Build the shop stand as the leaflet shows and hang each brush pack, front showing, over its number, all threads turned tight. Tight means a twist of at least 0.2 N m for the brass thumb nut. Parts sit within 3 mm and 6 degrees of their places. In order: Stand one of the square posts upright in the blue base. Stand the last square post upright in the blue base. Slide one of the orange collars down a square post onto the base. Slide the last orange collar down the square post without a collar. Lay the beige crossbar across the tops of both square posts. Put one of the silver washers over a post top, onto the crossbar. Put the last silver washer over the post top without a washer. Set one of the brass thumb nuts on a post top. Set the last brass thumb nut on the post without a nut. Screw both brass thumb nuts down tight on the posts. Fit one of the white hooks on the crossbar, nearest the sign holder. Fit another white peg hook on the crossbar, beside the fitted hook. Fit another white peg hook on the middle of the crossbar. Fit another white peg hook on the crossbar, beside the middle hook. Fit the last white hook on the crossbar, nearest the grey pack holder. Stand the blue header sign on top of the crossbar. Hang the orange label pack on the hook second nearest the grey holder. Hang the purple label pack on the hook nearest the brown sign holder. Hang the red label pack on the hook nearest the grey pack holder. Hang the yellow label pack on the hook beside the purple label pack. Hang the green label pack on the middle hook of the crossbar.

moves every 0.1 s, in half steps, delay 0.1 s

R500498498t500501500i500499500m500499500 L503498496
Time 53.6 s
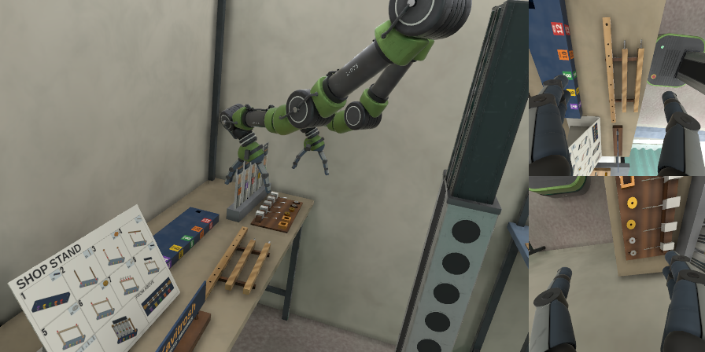C521 R566645665500600500407500536126t500425646i512574647m488574647e595568601 L499632570500600500593500464126t500575645i512426647m488426647e536550513

R493498495502494502500t500509500i500491500m500491500
R477498493505486505500t500512500i500488500m500488500
R456498486509474507500t500511500i500489500m500489500
R434494479511462508500t500510499i500490499m500490499
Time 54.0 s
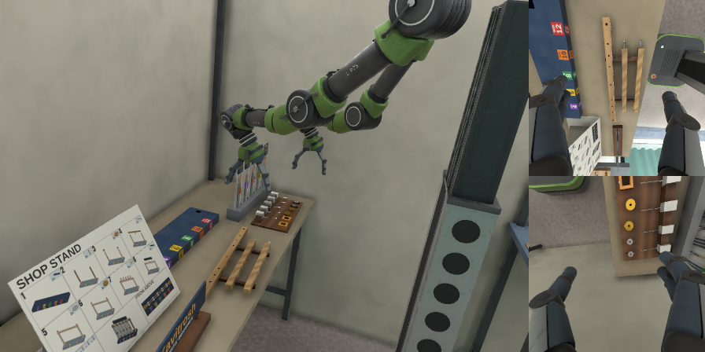C521 R564645665498600501405498532112t500435646i512564647m488564647e595568600 L499632570500600500593500464126t500575645i512426647m488426647e536550513

R416484468513454508500t500511500i500489500m500489500
R403472460513448508500t500511500i500489500m500489500
R398462452511448508500t500512500i500488500m500488500
R398454446509450505500t500511500i500489500m500489500
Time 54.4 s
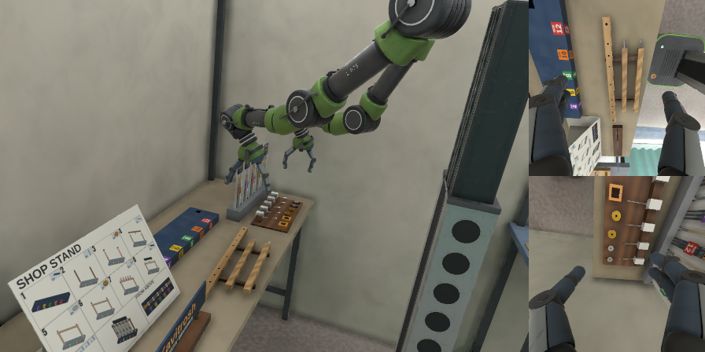C521 R549642660493599507400493505088t500447646i512552647m488552647e593570594 L499632570500600500593500464126t500575645i512426647m488426647e536550513

R401448444508452503500t500511500i500489500m500489500
R405444440508454501500t500511500i500488500m500488500
R405444440508456501500t500512500i500488500m500488500
R406442438508456501500t500512500i500488500m500488500
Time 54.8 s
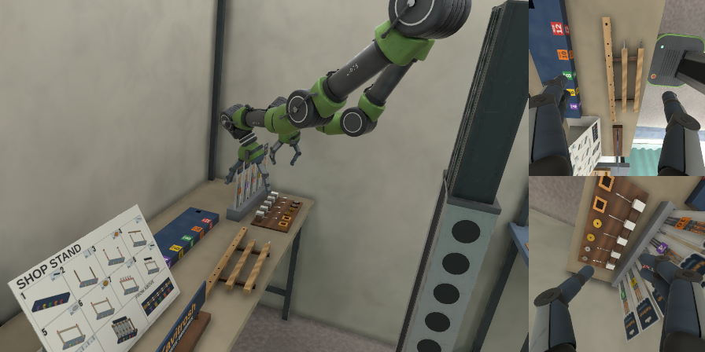C521 R532634651489599510403492476061t500460646i512538647m488538647e589571588 L499632570500600500593500464126t500575645i512426647m488426647e536550513

R406442438508454503500t500501500i500499500m500499500
R406442438508454503500t500508498i500494499m500494499
R408442439510454503500t500505500i500495500m500495500
R408442439510454503500t500508499i500493499m500493499
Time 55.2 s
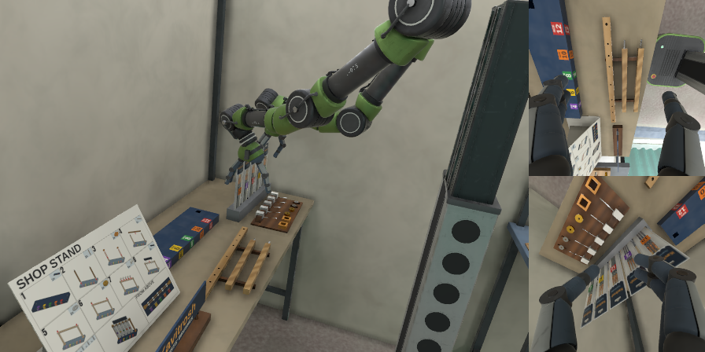C521 R515624641485598511413492451045t500469645i512531647m488531647e585570584 L499632570500600500593500464126t500575645i512426647m488426647e536550513

R413442440510456503500t500515496i500488497m500488497
R417444442510458503500t500504499i500497499m500497499
R428450448508464503500t500497501i500501501m500501501
R444460456506470503500i500505502m500505502
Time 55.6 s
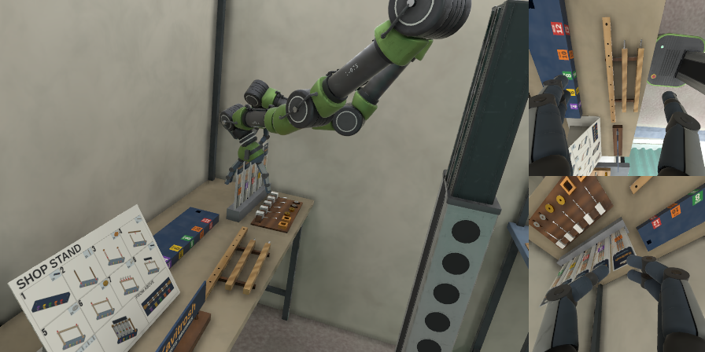C521 R500615631481597512429495430026t500479643i512522645m488522645e579568580 L499632570500600500593500464126t500575645i512426647m488426647e536550513

R462472470504480503500
hold
hold
hold
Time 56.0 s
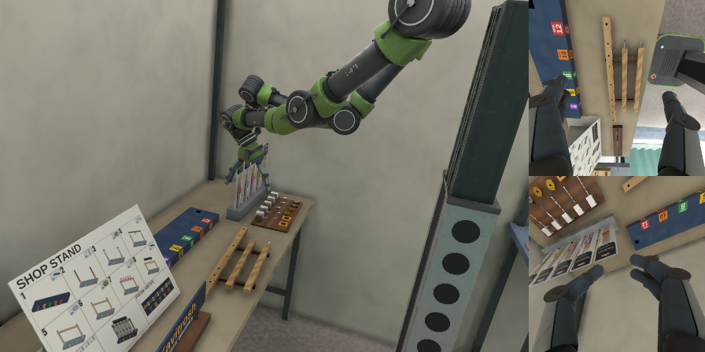C521 R493611627479597512437496422037t500473645i512526647m488526647e576567579 L499632570500600500593500464126t500575645i512426647m488426647e536550513

R502498498
hold
hold
R503496494
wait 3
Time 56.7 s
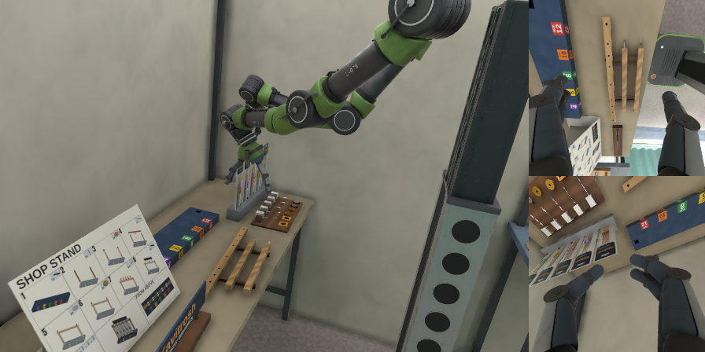C521 R493610626478597512437496422037t500473645i512526647m488526647e576567578 L499632570500600500593500464126t500575645i512426647m488426647e536550513

R502498498 B501500500
B506498500
B514494500
B524489500
B533485500
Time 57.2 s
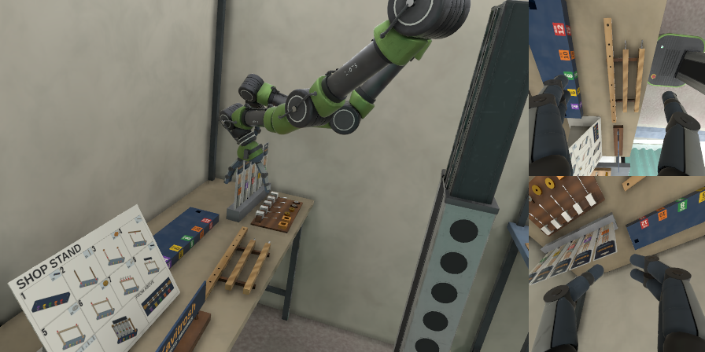C521 R492610627478597512437496422037t500473645i512526647m488526647e574567580 L498631571500600500593500464126t500575645i512426647m488426647e534550515

B541482499
B545480499
B548479499
B548480500
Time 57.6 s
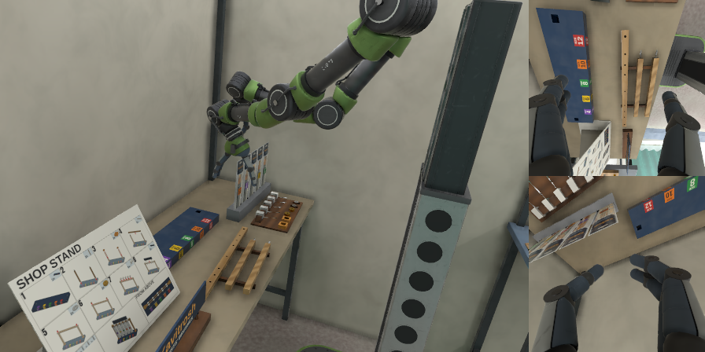C521 R479611641478597512437496422037t500473645i512526647m488526647e561567593 L484632585500600500593500464126t500575645i512426647m488426647e521549528

B547480500
B543482500
B537484500
B530487500
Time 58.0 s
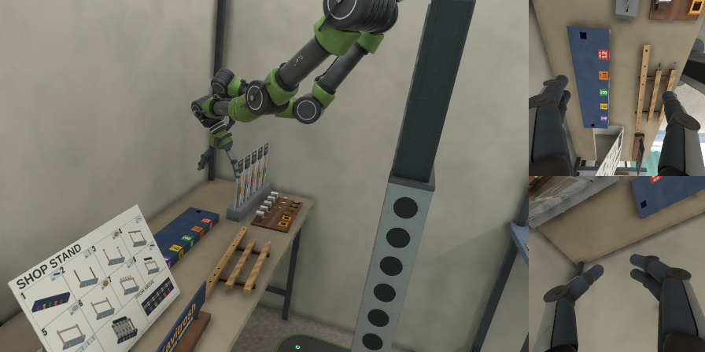C521 R464610656478597512437496422037t500473645i512526647m488526647e547567608 L469632600500600500593500464126t500575645i512426647m488426647e506550542

B522491499
B512495499
hold
hold
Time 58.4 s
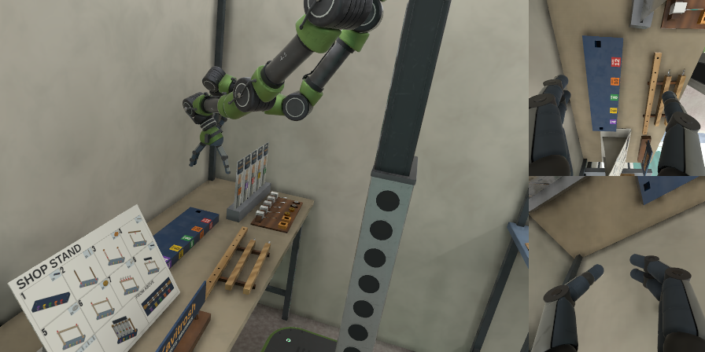C521 R456611664479597512437495422037t500473645i512526647m488526647e539567615 L461632608501600500593499463126t500575645i512426647m488426647e499551550

hold
hold
hold
hold
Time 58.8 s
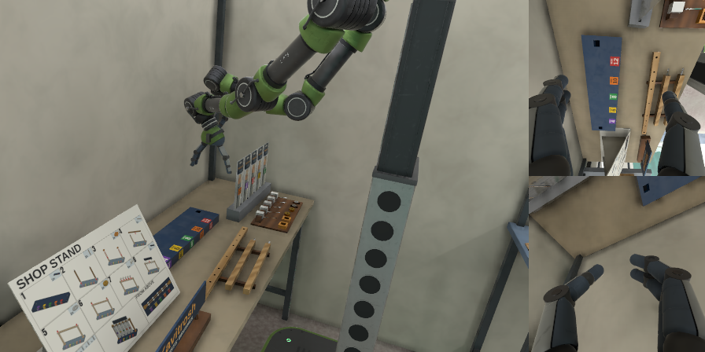C521 R457610663478597512437496422037t500473645i512526647m488526647e539567615 L463631607500600500593500463126t500575645i512426647m488426647e499550550

hold
hold
hold
L505496495
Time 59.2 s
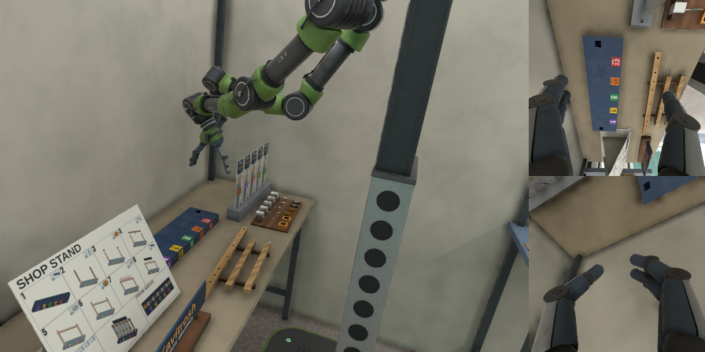C521 R456611664479597512437496422037t500473645i512526647m488526647e539567615 L461632608500600500593500463126t500575645i512426647m488426647e498550550

hold
hold
L505518491500498502500t500496500i500504500m500504500
L513538482499496504500t500488500i500512500m500512500
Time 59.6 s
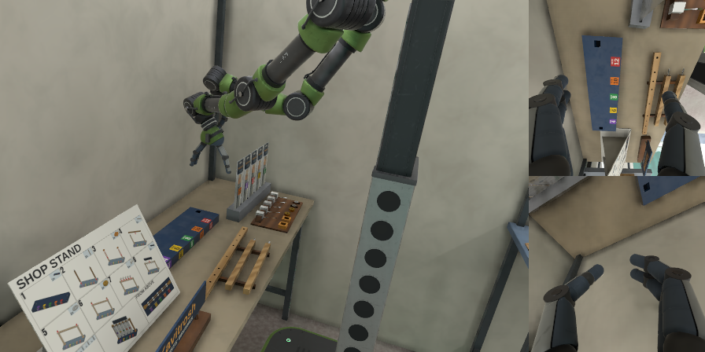C521 R457610663478597512437496422037t500473645i512526647m488526647e539567615 L462632607500600500593500463126t500575645i512426647m488426647e498550550

L521556467497494506500t500488500i500512500m500512500
L526562457497494506500t500489500i500511500m500511500
L531562450497494504500t500489500i500511500m500511500
L534560444495494503500t500489500i500511500m500511500
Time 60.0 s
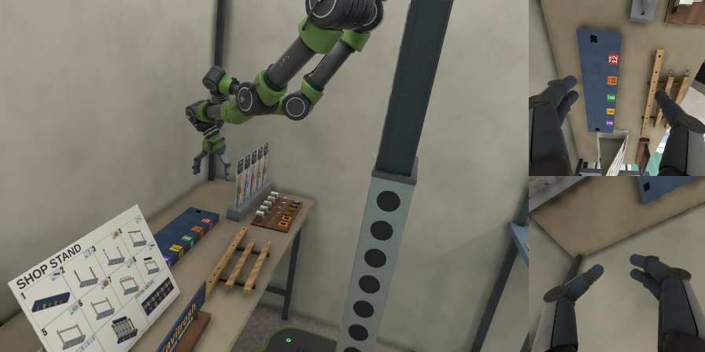C521 R457610664478597512437496422037t500473645i512526647m488526647e539567615 L464640603498600499594502466107t500563646i512439647m488439647e501554547

L535556440t500489500i500511500m500511500
L535552438494496501500t500489500i500511500m500511500
L537548436494496501500t500489500i500511500m500511500
L539546435494496501500t500489500i500511500m500511500
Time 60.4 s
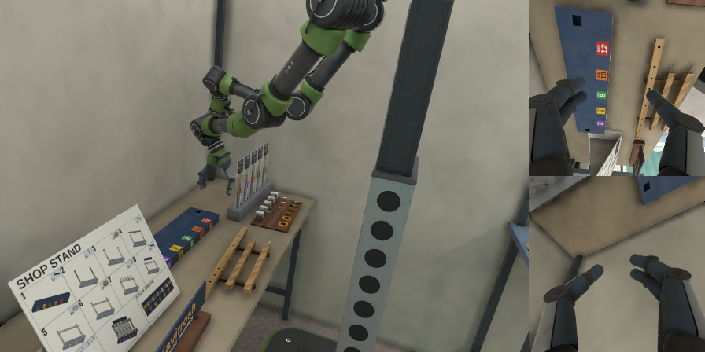C521 R457610663478597512437496422037t500473645i512526647m488526647e539567615 L470650594497600496595502469082t500550646i512451647m488451647e507561540

L542544433494498501500t500489500i500512500m500512500
L542542433494498501500t500489500i500512500m500512500
L540538433494498501500t500488500i500512500m500512500
L540538431494498501500t500496499i500503499m500503499
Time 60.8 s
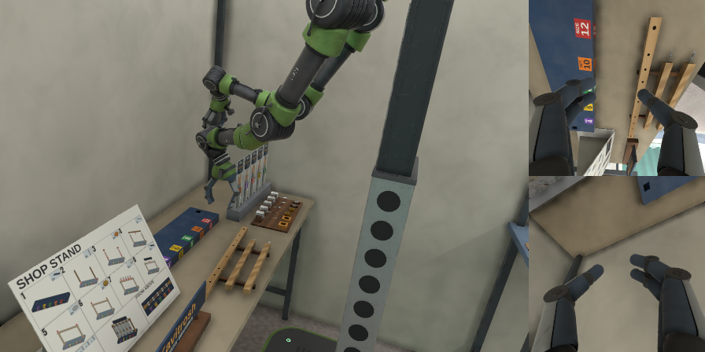C521 R457610663478597512437496422037t500473645i512526647m488526647e539567615 L476658583496600492595501470056t500537646i512465647m488465647e513568532

L540536431492498501500t500488497i500509498m500509498
L542536431492496499500t500497499i500503499m500503499
L542534431494496501500t500489498i500509499m500509499
L544532429494496501500t500501501i500500501m500500501
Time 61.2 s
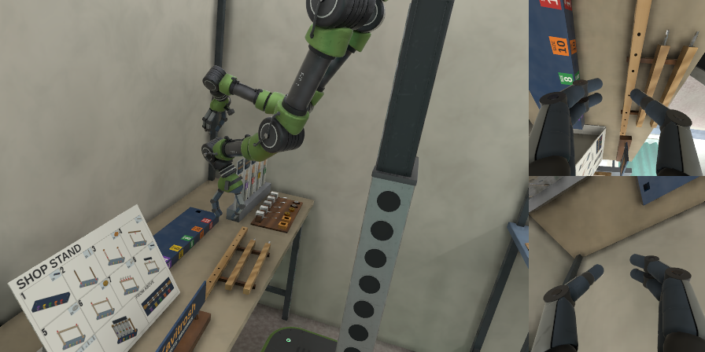C521 R457610663478597512437496422037t500473645i512526647m488526647e539567615 L483664571496599488596500472036t500526644i512473646m488473646e520573523

L544532427494498501500t500495500i500504500m500504500
L544530429494498501500t500504502i500497501m500497501
L544530429494498501500
L544530429494498501500t500504501
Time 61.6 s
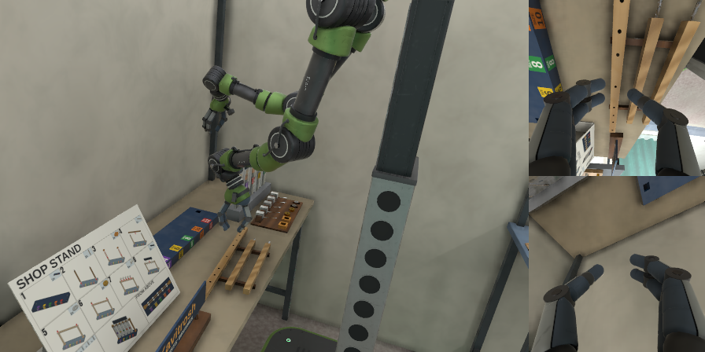C521 R457610663478597512437496422037t500473645i512526647m488526647e539567615 L490670559496599484596500473031t500523645i512476646m488476646e527576515

L542532433496498501500i500499500m500499500
L539534439496498501500
L531538454
L520540470
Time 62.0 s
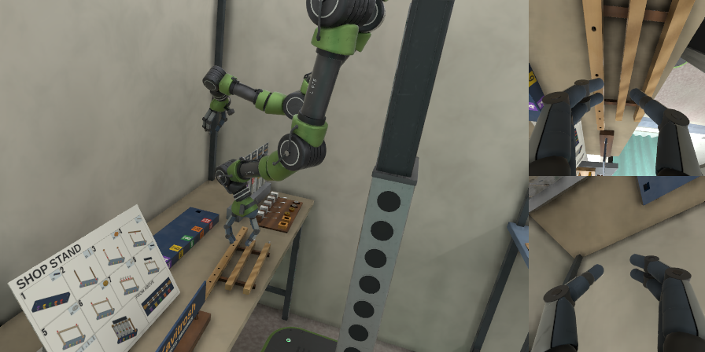C521 R457610663478597512437496422037t500473645i512526647m488526647e539567615 L497676548495598481597500475037t500527646i512474646m488474646e534578507

L510530485
L503516494
hold
hold
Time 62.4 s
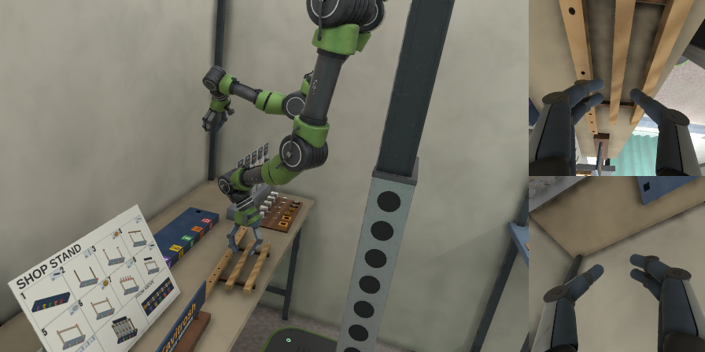C521 R457610663478597512437496422037t500473645i512526647m488526647e539567615 L500681544495598480597500475037t500527646i512474646m488474646e534578507

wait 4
L502498498
hold
hold
hold
L504512501498498500500
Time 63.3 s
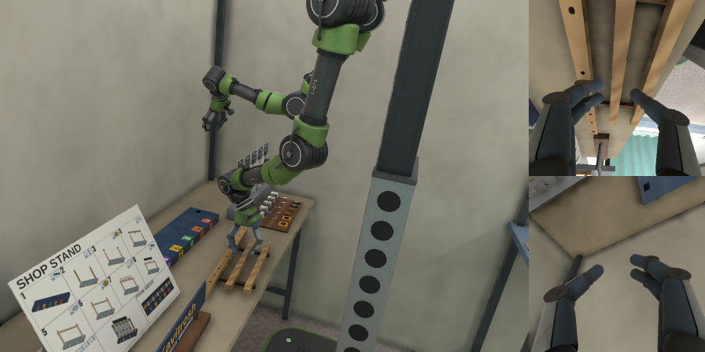C521 R457610663478597512437496422037t500473645i512526647m488526647e539567615 L500681544495598480597500475037t500527646i512474646m488474646e534578506

L504526503
L503536505
L502538502
L502538502
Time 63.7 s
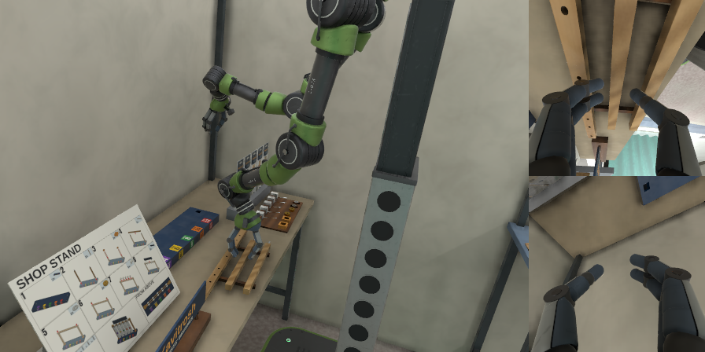C521 R457610663478597512437496422037t500473645i512526647m488526647e539567615 L500686544495598479597499476037t500527646i512474646m488474646e532578509

L502536498
L502524498
hold
hold
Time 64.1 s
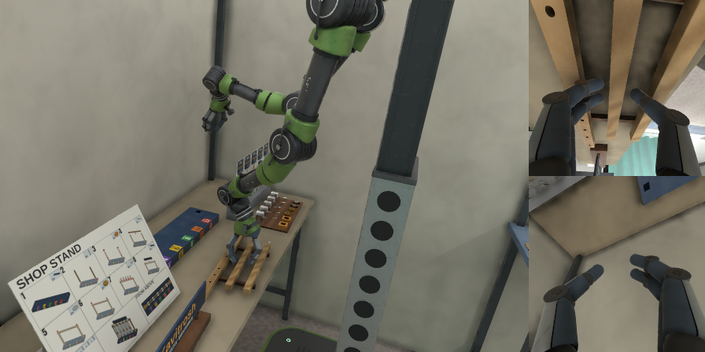C521 R457610663478597512437496422037t500473645i512526647m488526647e539567615 L500691544495598479597499476037t500527646i512474646m488474646e527576514

Lt500495500i500504500m500504500
Lt500487500i500512500m500512500
hold
Lt500497499i500502500m500502500
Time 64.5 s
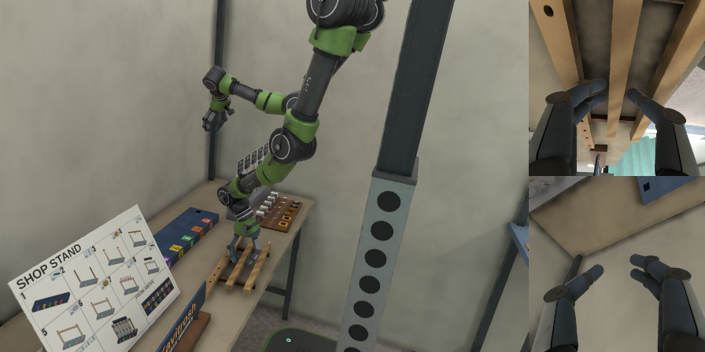C521 R457610663478597512437496422037t500473645i512526647m488526647e539567615 L500691544495598479597499476024t500520646i512480647m488480647e527576514

Lt500490496i500507498m500507498
R502498498 Lt500484492i500512495m500512495
L502496500t500479491i500517494m500517494
L502482500t500480491i500517493m500517493
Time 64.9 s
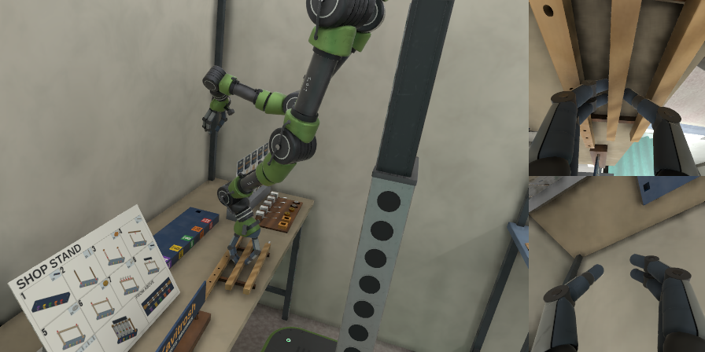C521 R457610663478597512437496422037t500473645i512526647m488526647e539567615 L500691544495598479597499476015t500515644i512483646m488483646e527576514

L502464500m500518493
L502452498i500518493
L500452498
L503466496
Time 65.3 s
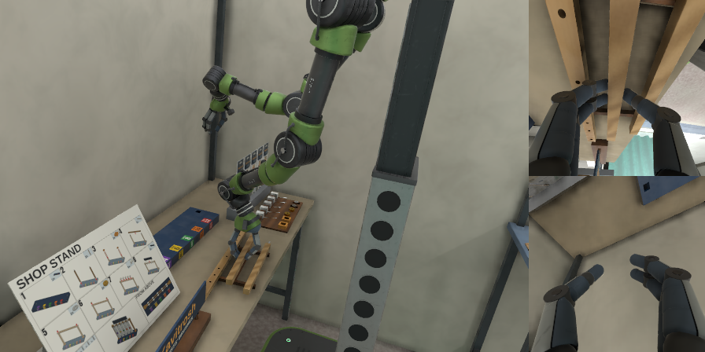C521 R457610663478597512437496422037t500473645i512526647m488526647e539567615 L500686545496598480597499476014t500514644i512483646m488483646e530577511

hold
hold
L500498500
hold
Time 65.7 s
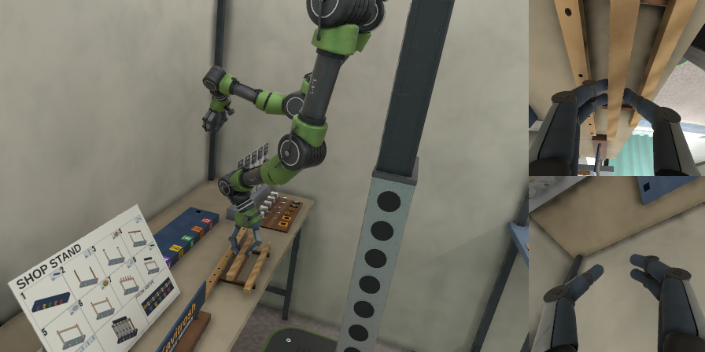C521 R457610663478597512437496422037t500473645i512526647m488526647e539567615 L500683544496598479597499476014t500514644i512483646m488483646e533578508

hold
hold
L491492505500510502500
L480484511500520502500
L463474519500536500500
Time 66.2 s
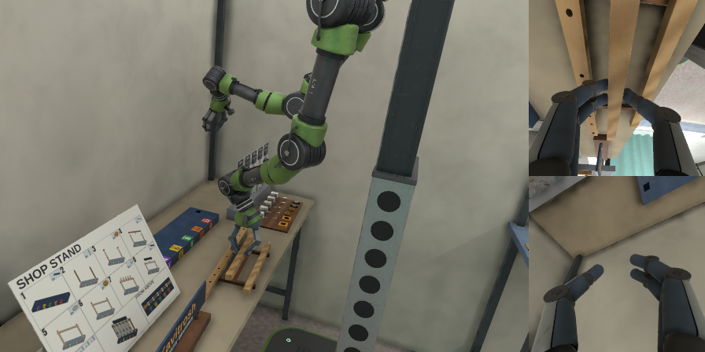C521 R457610663478597512437496422037t500473645i512526647m488526647e539567615 L499682545495598479596500473014t500514644i512483646m488483646e533578508

L452470524500546500500
L441466530500558500500
L435464533500566500500
L433460535500570500500
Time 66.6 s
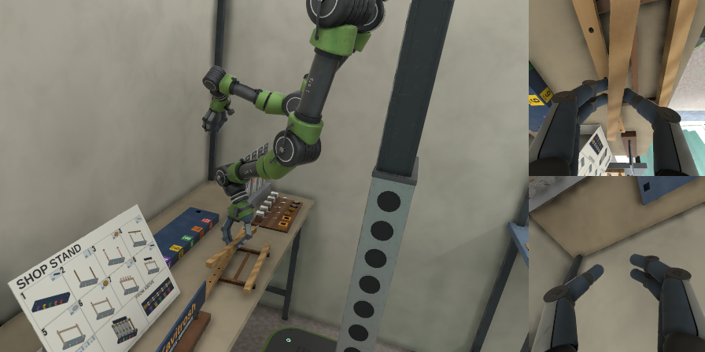C521 R457610663478597512437496422037t500473645i512526647m488526647e539567615 L491677549489598482585500447014t500514644i512483646m488483646e530577512

L432458537500570500500
L432454537498570500500
L430448539498570500500
L432440539498572500500
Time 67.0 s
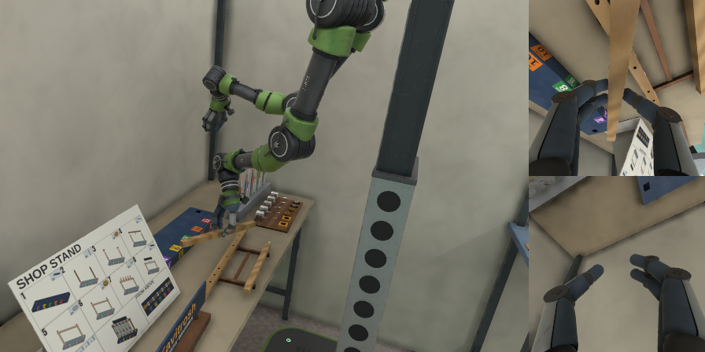C521 R457610663478597512437496422037t500473645i512526647m488526647e539567615 L478670556483598488556500417014t500514644i512483646m488483646e527576517

L434430541500572500500
L436420542500572500500
L436412542500570502500
L438404542498570502500
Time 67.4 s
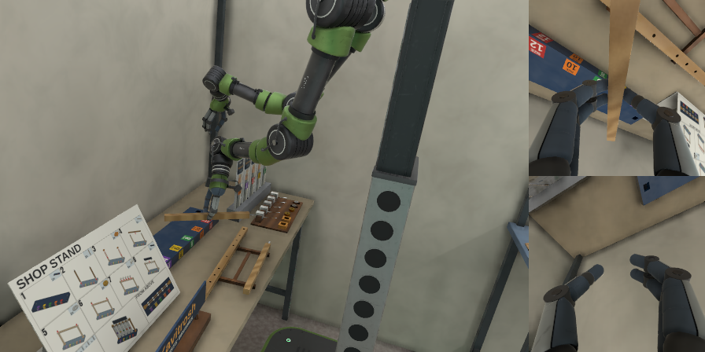C521 R457610663478597512437496422037t500473645i512526647m488526647e539567615 L466658563480598496517499401014t500514644i512483646m488483646e525575519

L437400544498570502500
L440400542498570500500
L440402540500570500500
L445410535500566500500
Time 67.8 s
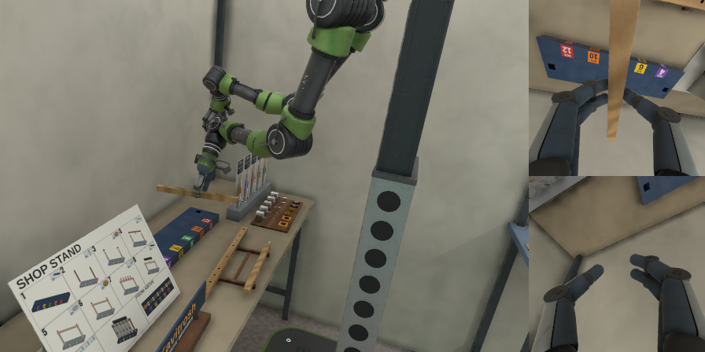C521 R457610663478597512437496422037t500473645i512526647m488526647e539567615 L455642571480598504476499403014t500514644i512483646m488483646e525575519

L451418532500558502500
L462434525500546502500
L471450518500536502500
L484470510
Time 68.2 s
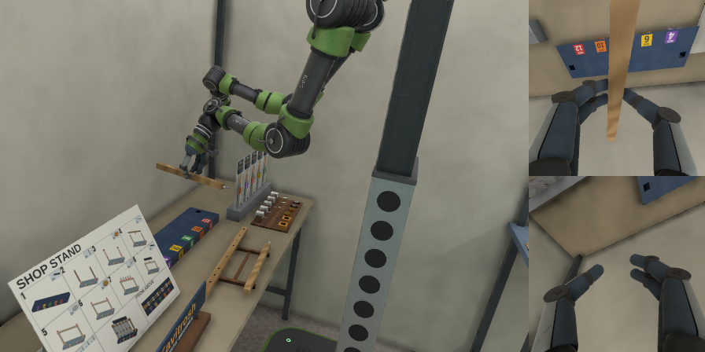C521 R457610663478597512437496422037t500473645i512526647m488526647e539567615 L447628577482598510445499416014t500514644i512483646m488483646e523574520

L494486503500510500500
L500494500t500482492i500518492m500518492
hold
hold
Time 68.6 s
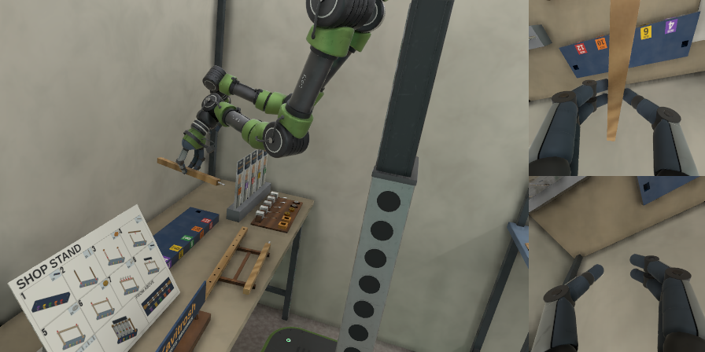C521 R457610663478597512437496422037t500473645i512526647m488526647e539567615 L445626578483598511440499420014t500514644i512483646m488483646e522574520

hold
R502502498 L502502498
R502510498e496510501 L502512498e498512502
R502526498e496526501 L502526498e498526502
R502542498e496542501 L502542498e498542502
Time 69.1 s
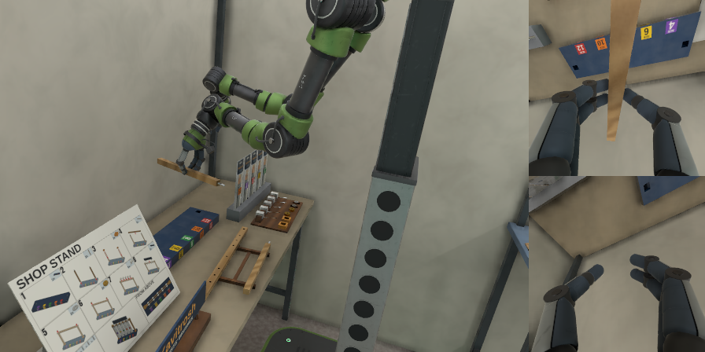C521 R457611663478597512437496422037t500473645i512526647m488526647e539568615 L446627578483598511440499420014t500515644i512484646m488483646e522574520

R502556498e498548502 L502554498e498550502
R502560498e498552502 L502560498e498552502
R502558498e498552502 L502558498e498552502
R502552498e496550501 L502552498e498552502
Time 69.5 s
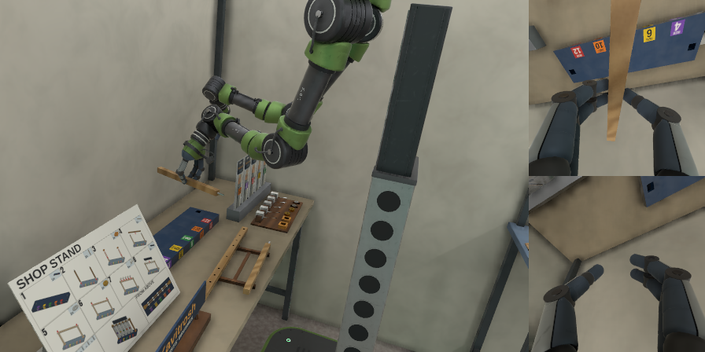C521 R457621663478597512437496422037t500473645i512526647m488526647e539575615 L446637578483598511440499420014t500515644i512484646m488483646e523582520

R502550498e496550501 L502550498e498552502
R502548498e496550501 L500550498e498552502
R502552498e496550501 L500552498e498552502
R500550498e496550501 L500550498e498552502
